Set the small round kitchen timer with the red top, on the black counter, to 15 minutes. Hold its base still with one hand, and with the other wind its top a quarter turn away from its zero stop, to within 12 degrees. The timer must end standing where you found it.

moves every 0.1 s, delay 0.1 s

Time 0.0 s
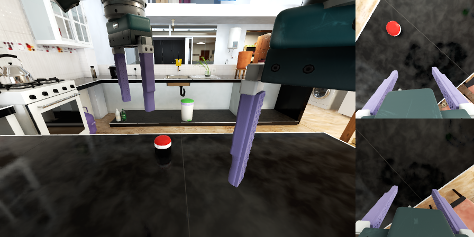C524 R526532268500600500572500430080e559479224 L481523317500600500572500430080e429474301

hold
L500501503500497500500
L501503507501493500500
L502504507501494500500
L501502504501497500500
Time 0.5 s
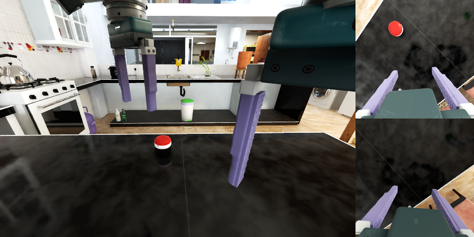C524 R526532268500600500572500430080e559479224 L481524319500600501576500435080e429474301

hold
hold
hold
R500502500 L500502500
R500506500e500506500 L500506500e500506500
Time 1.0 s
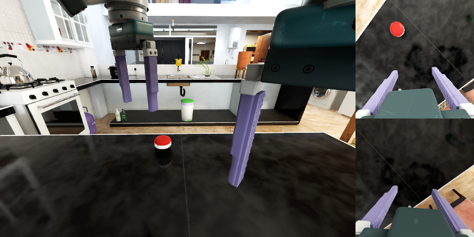C524 R526532268500600500572500430080e559479224 L481524319500600501577501436080e429474301

R500513500e500513500 L500513499e500513500
R500519500e500519500 L500519499e500519500
R500523500e500522500 L500524500e500521500
R500525500e500524500 L500525500e500522500
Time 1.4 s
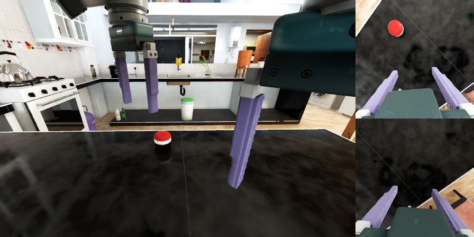C523 R524532269500600500572500430080e557477225 L479524320500600501577501436080e427472302

R500524500e500523500 L500523500e500523500
R500524500e500523500 L500523500e500523500
R500523500e500522500 L500523500e500523500
R500521500e500522500 L500521500e500522500
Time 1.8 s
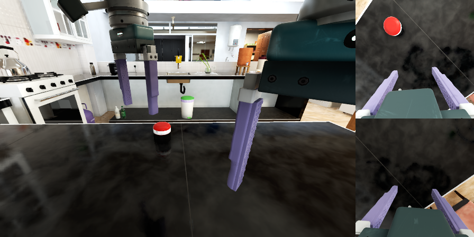C524 R525535269500600500572500431080e559480225 L479528320500600501577501437080e427475301

R500522500e500523500 L500522500e500522500
R500523500e500523500 L500523500e500523500
R500523500e500523500 L500523500e500523500
R500522500e500522500 L500523500e500523500
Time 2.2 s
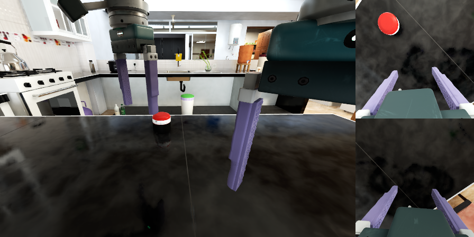C524 R524537266500600500572500430080e558482222 L480530317500600501576501436080e427477299

R500521500e500522500 L500522500e500522500
R500521500e500521500 L500521500e500522500
R500520500e500521500 L500519500e500521500
R500515500e500518500 L500515500e501519500
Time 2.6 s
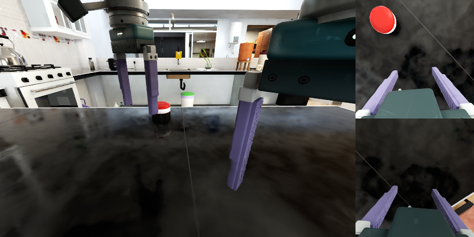C524 R527533271500600500573500432080e561479228 L481526322500600501578501437080e429473303

R500509500e500512500 L500509500e501513500
hold
hold
hold
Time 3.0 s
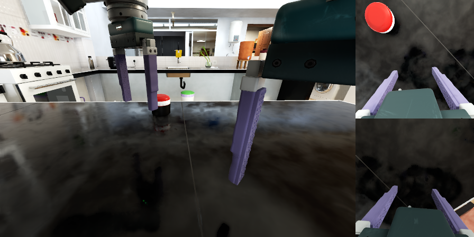C523 R525531265500600500572500431080e559479221 L480524316500600501577501436080e428474298

hold
hold
L501501502500498500500
L501501505501495500500
L502500509502492500500
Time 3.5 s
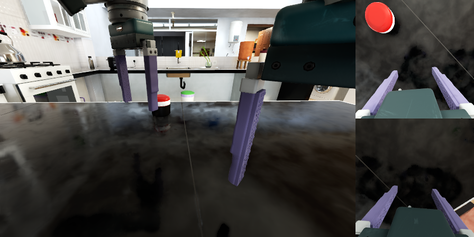C523 R525531265500600500572500431080e559479221 L480524317500600501578501437080e428474298

L502500511502490499500
L502500507501493499500
hold
hold
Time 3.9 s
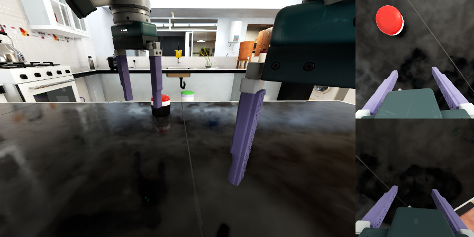C523 R525531265500600500572500431080e559479221 L481524320501600503584501446080e430474299

hold
L500501503501498500500
L501501506501495500500
L502501509501492500500
L502500510502490500500
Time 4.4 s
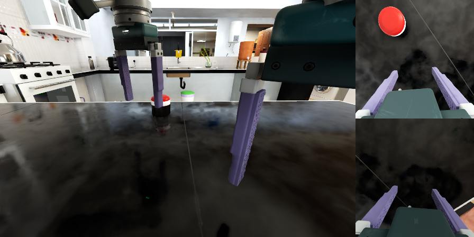C523 R525531265500600500572500431080e559479221 L481524321500600504586502448080e430474299

L501500507502493500500
hold
hold
hold
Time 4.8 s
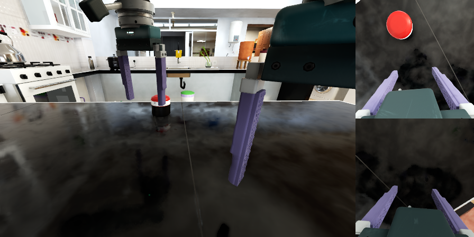C523 R525532265500600500572500431080e559479221 L482524324500600506591503458080e431474299

L501500503500497500500
L502500506501494500500
L502500511502491500500
L503501513502489499500
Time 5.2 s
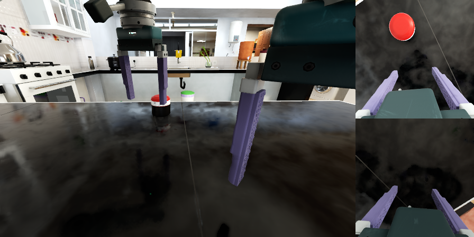C523 R525532265500600500572500431080e559479221 L482524325500600507592503462080e432474300

L502501510501491499500
hold
hold
hold
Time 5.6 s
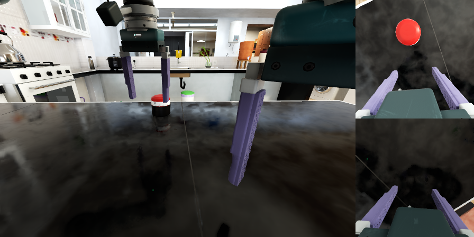C523 R525532265500600500572500431080e559479221 L483525329500600508596503473080e434474300

L501500503501497500500
L501500507502494500500
L502500513502489500500
L503500516502486500500
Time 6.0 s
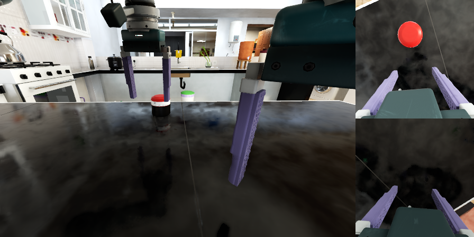C523 R525532265500600500572500431080e559479221 L483525331499599510598503479080e435474300

L503500511502490500500
hold
hold
hold
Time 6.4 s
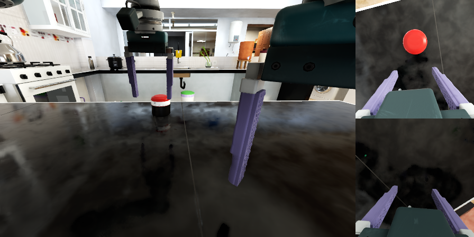C523 R525532265500600500572500431080e559479221 L484525335498599512600504491080e438474301

L501500505501497500500
L502501509501492500500
L503501515502487499500
L503501518503485499500
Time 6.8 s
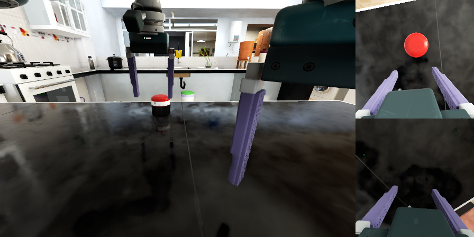C523 R525532265500600500572500431080e559479221 L485525338497599512600503499080e439474301

L502500513502490500500
hold
hold
L500500500501500500500
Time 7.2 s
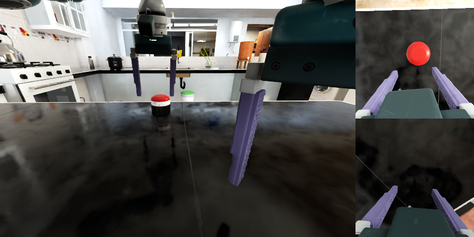C523 R525532265500600500572500431080e559479221 L485525342495599514599503511080e443474302

hold
hold
L501500505501496500500
L503501511501492499500
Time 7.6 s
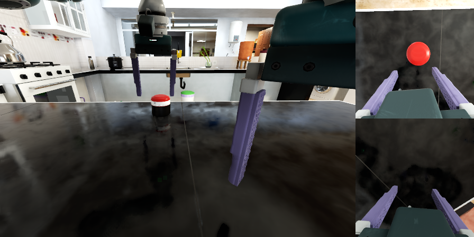C523 R525532265500600500572500431080e559479221 L485525342495599515599503511080e443474302

L504501517502488499500
L503501518503486500500
L502500512502490500500
hold
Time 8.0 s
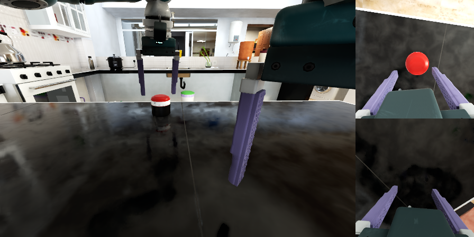C523 R525532265500600500572500431080e559479221 L487525349493598516596502528080e449474303

hold
hold
R501499504 L501500502501498500500
R503498508 L501501504501496500500
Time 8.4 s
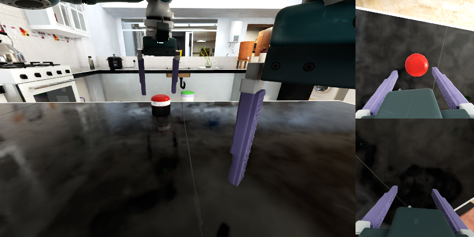C523 R525532265500600500572500431080e559479221 L487525349493598517595501530080e450474303

R505497512 L501502506501494500500
R505497514502498500500 L501503507502493500500
R505496517507494499500 L501505506502492500500
R506496518512490498500 L501507504502492500500
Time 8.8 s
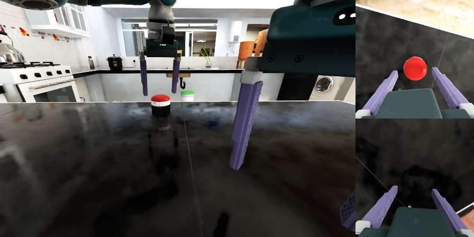C523 R527530271500600502574501432080e557478223 L487526352492598518592501539080e452474303

R506496519514488498500 L501509502501494500500
R505496519514487498500 L500509500
R504496520514487497500 L500508500
R503496520515487497500 L500507500
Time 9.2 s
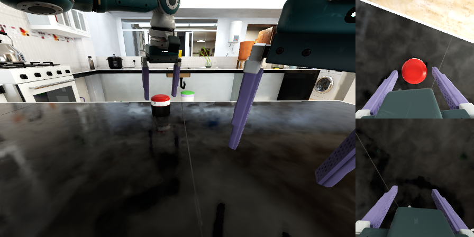C523 R529529278501598519583510445080e560477221 L488529353490598519589500545080e454475303

R503495520515487498500 L500507500
R502495519514487498500 L500505500
R501496519514487498500 L500503500
R500496520514487498500 L500502500
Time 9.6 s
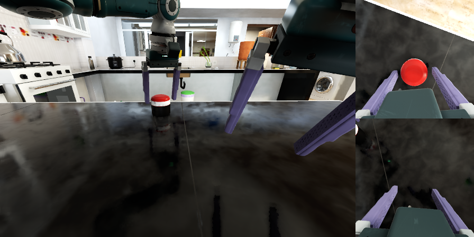C523 R531527287498591542593516468080e563478218 L488532353490598519589500545080e454477303

R498495519514487498500
R497495519515487498500
R494496518515487498500
R492497517514488498500
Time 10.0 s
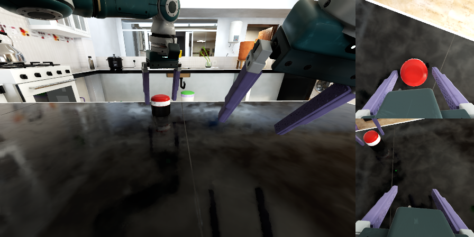C523 R530525295491580559598518490080e566481215 L488533353490598519589500545080e454477303

R488498515514487498500
R486498513514487498500
R484499509514488498500
R482499506515487498500
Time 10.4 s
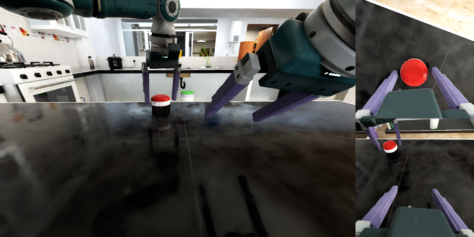C523 R524524302481567572598514513080e567486213 L488533353490598519589500545080e454477303

R481500503515487498500
R482500501514487498500
R483500500513488498500
R484500499512489499500
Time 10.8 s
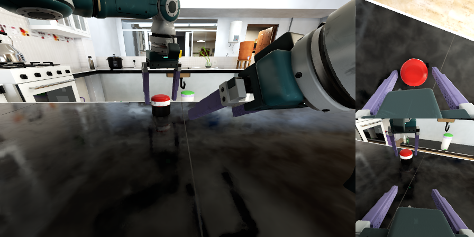C523 R517524303469552579594506533080e567492210 L488533353490598519589500545080e454477303

R487501499510492499500
R492501499507494499500
R496500499
hold
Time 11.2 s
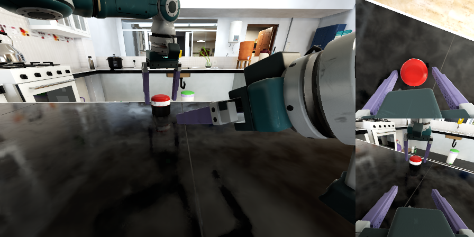C523 R512524303461543581590500544080e567496208 L488533353490598519589500545080e454477303

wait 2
L500500500500500500460
L500500500500500500460
L500500500500500500460
L500500500500500500460
L500500500500500500460
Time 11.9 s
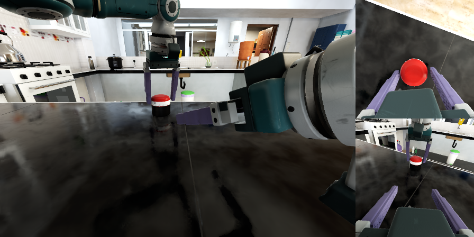C523 R512524302460542581590500544080e568496208 L488533353490598519589500545067e454477303

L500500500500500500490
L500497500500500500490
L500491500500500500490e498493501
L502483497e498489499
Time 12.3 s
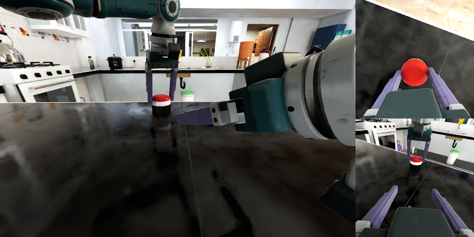C523 R512524302460542581590500544080e567496208 L488532352490598519589501545061e454477303

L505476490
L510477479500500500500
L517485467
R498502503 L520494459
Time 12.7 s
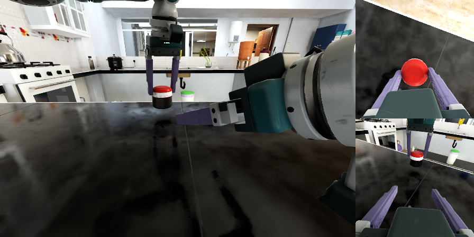C523 R512524302460542581590500544080e567496208 L490524348490598519589500545061e452473303

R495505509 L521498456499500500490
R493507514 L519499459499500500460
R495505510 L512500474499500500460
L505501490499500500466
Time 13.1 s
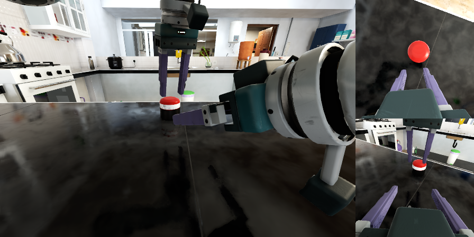C523 R510526306460542581590500544080e565496211 L498522331490598520589500545034e452473303

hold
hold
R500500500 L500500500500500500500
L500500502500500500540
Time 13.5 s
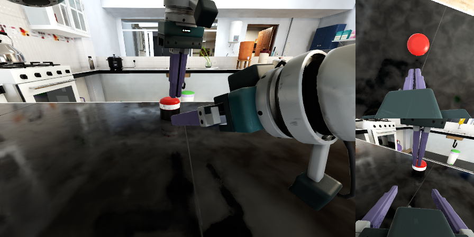C523 R510526307460542581590500544080e564497212 L499522328490598519589500545000e452473303

L498501506500500500540
L497501511500500500540
L496502516500500500540
L495503519500500500540
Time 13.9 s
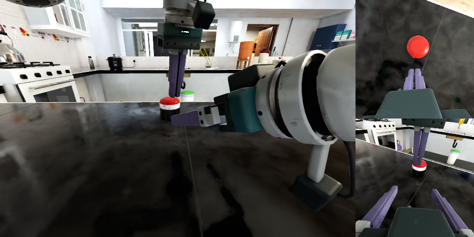C523 R510526307460542581590500544080e564497212 L499522330490598519589500545002e452473303

L495503519500500500540
L495503519500500500540
L495503520500500500540
L495502518500500500537
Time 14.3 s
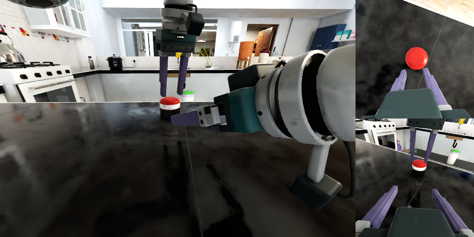C523 R510526307460542581590500544080e564497212 L497524339490598518589500545043e454473303

L497501513
L499501508
hold
hold
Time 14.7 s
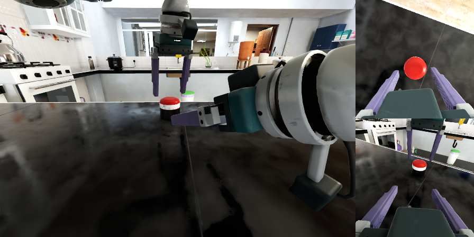C523 R510526307460542581590500544080e564497212 L495524344490598518589501545079e456474302

hold
L500507501
L500514501
L500518501501500499500
